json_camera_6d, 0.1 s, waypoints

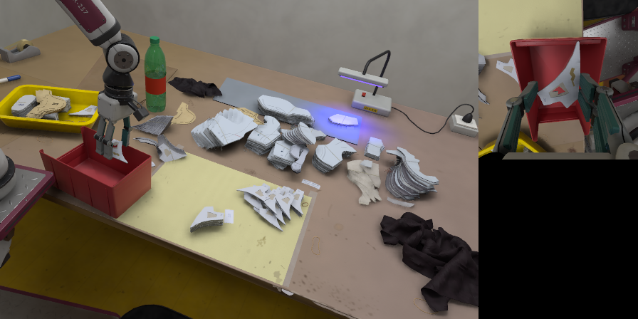R -319 -38 915, -25 79 55, -46 41 -79, 61. Camera 737, 12 -78 -61
{"arm": {"position": [-0.319, -0.038, 0.915], "rotation": [0.855, 0.448, -0.263, -0.457, 0.410, -0.789], "gripper": 0.061}}

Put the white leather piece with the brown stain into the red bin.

{"arm": {"position": [-0.345, -0.034, 0.919], "rotation": [0.860, 0.447, -0.245, -0.441, 0.410, -0.799], "gripper": 0.061}}
